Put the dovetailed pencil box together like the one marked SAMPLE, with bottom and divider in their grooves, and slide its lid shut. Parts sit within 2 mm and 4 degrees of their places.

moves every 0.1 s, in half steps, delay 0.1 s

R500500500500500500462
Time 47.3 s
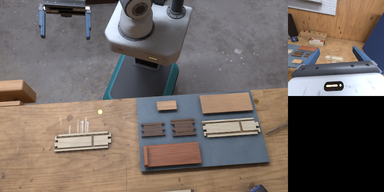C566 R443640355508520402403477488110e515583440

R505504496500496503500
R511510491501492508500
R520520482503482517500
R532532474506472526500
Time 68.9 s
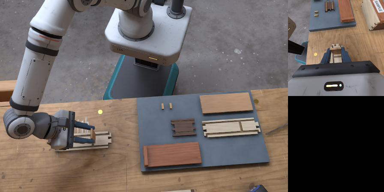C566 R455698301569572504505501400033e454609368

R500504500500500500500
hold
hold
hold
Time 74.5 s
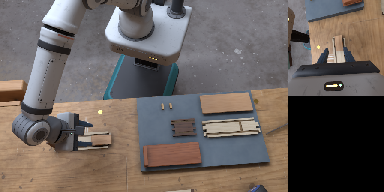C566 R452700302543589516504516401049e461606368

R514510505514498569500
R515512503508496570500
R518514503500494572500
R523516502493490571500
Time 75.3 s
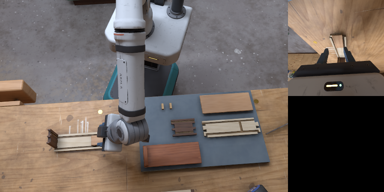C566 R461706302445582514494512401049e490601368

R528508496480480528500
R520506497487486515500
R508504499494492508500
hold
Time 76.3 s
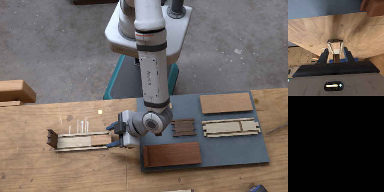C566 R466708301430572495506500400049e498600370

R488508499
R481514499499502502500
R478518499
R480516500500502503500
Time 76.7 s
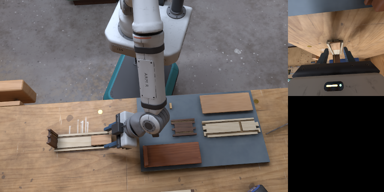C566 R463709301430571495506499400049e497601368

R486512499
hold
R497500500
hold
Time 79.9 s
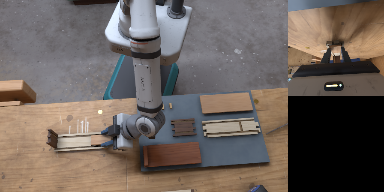C566 R461711301430572497504500400033e496603366

R489456505517518473500
R485458507519522460500
R484462505520522445500
R485468504519518437500
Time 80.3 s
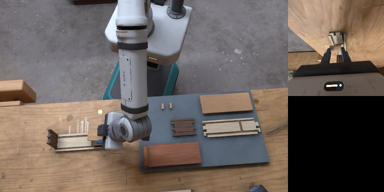C566 R459703302449585515492513401033e490600369

R483474503514514433500
R484480501507510433500
R486484499501506431500
R487486498495502429500
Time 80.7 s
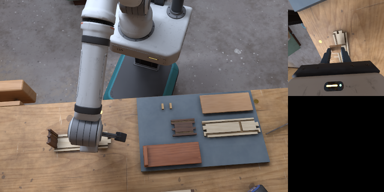C566 R456697302495597524493524403033e478600370

R487490498489500430500
R490494497483500431500
R495502496480500436500
R496510495479502440500
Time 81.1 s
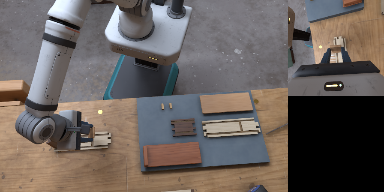C566 R453695302536592517502518402033e465603370

R498516496481502451500
R500520497484502464500
R501520498489502477500
R503516500495500489500
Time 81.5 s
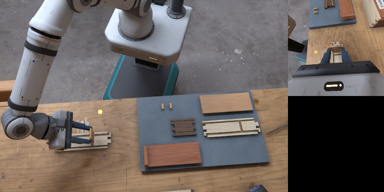C566 R453699301568573504505501400033e454609368

R500510500
R500504500500500500500
hold
hold
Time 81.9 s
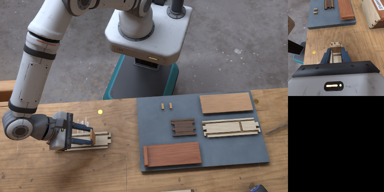C566 R453701301570571503505500400033e452611367

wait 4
R497500500
R493502500
R490504497
R490504497
R491506499
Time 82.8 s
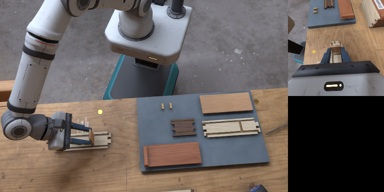C566 R452701300570572503505500400033e452612367

R493506500498500499500
R496508499
R498510499
R500512500
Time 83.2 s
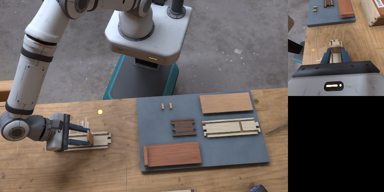C566 R450703300570571503505499400033e451613366

R500512500
R500512500
R500512500
R500496500
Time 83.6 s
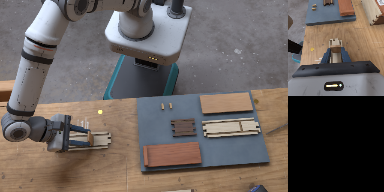C566 R450705300570571503505499400033e450614366

hold
hold
hold
hold
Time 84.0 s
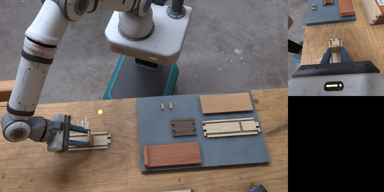C566 R450705300570571503505499400033e450614366

hold
hold
R497500500
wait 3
R500498500500500500527
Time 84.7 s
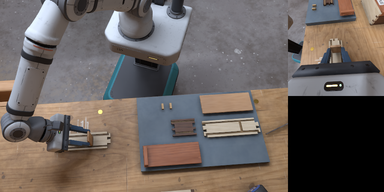C566 R450705300570571503505499400033e450614366

hold
hold
hold
hold
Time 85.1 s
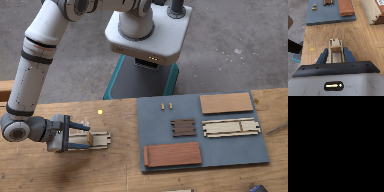C566 R450704300570571503505499400056e450614366

hold
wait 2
R500492500
R500482500
R500466500
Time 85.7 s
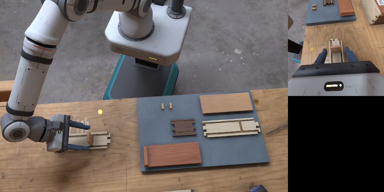C566 R450704300570571503505499400060e450614366

R502452501500498500500
R502442501494496501500
R504440501487492501522
R507444500476482500500
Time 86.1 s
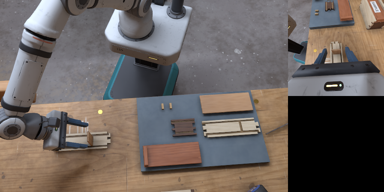C566 R450695300570571503506498400060e452610368

R514454501466474500500
R522466501457466501500
R530476502452460502500
R538486503449458502500
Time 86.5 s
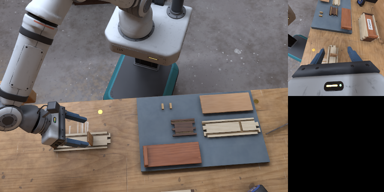C566 R453686300570572498523476406081e455604373

R542494503449456502500
R545500506449454502500
R550504506450454501500
R554508507452452502500
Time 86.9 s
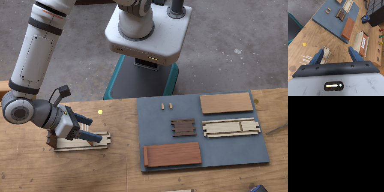C566 R461684301570571494549446432082e460600377

R556510508453452503500
R559512508453452503500
R560514509452452502500
R562516510452452502500
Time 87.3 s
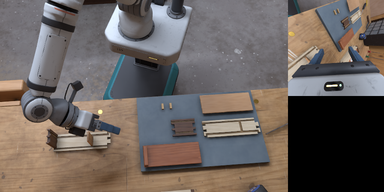C566 R473686302571570493567430474082e465597378

R562518510453452503500
R565518510453450503500
R566520511455450504500
R567520509456450503500
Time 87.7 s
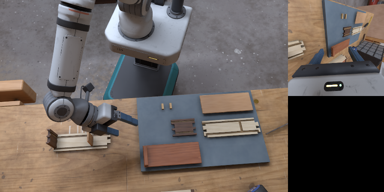C566 R486690304572569494569431522082e470596379

R567522509454450501500
R569524511454450501500
R571522512454450501500
R572522513454450501500
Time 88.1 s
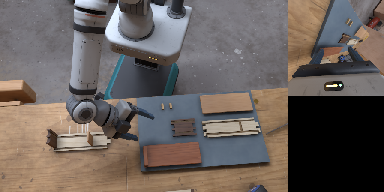C566 R500694306572569497554446565082e476595377

R572522513454448501500
R572522513456448503500
R573520511457450501500
R569518511461454499500
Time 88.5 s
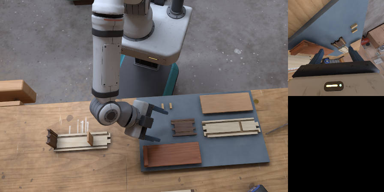C566 R515699308572570501525473593082e482596376

R559516511466460500500
R542510506476472500500
R528504506484482501500
R513502502493492500500
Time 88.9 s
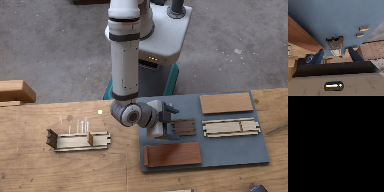C566 R527702310571570504497496600082e488596374

R504500501
hold
R500498500500500500500
hold
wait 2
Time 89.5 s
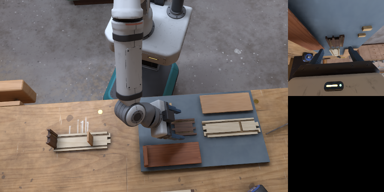C566 R529703310571571505494500600082e489596374

R504508501
R513516502
R520524502
R520526502500498500500
R516524502
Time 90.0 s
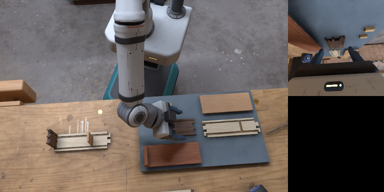C566 R531705310571571505494500600082e490597373

R509518501
R506512502
R504508501
hold
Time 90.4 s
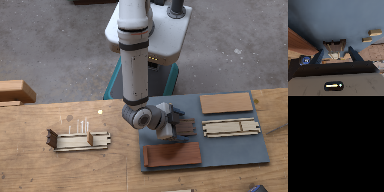C566 R534709311571570505493500600082e491599370

hold
R500500500500500500460
R500500500500500500460
R500500500500500500460
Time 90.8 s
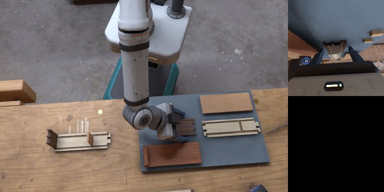C566 R534710311571570505493500600082e491600370

R500498500500500500460
R500498500500500500460
R500500500500500500460
R500500500500500500490
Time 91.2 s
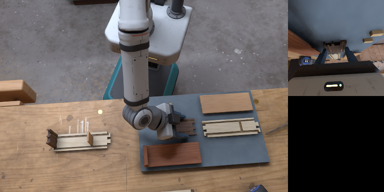C566 R534710311571570505493500600059e491600370

R500500500500500500490
R500500500500500500490
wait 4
R499492502500502500500
R499482502502504501500
R496468499509510501500
R491458499517518500500
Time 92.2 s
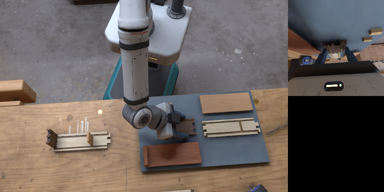C566 R534708311571571505494499600059e491599371

R481452496527530500500
R471452496536538501500
R463456493540546502500
R456464493543548502500
